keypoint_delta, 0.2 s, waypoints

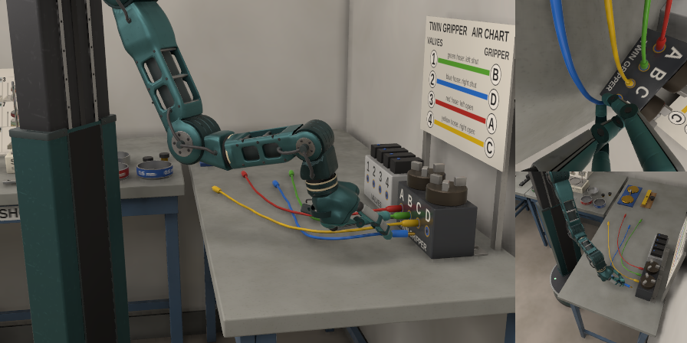R 235 472 1238, 77 60 21, 58 -80 16, 21, tips 0 35 135, 9 5 158, -9 5 158. Base. Camera 526, 0 27 96, 100 1 0

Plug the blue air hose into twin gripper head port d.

R509503498510484509491507505t500500500i488492494m512493494
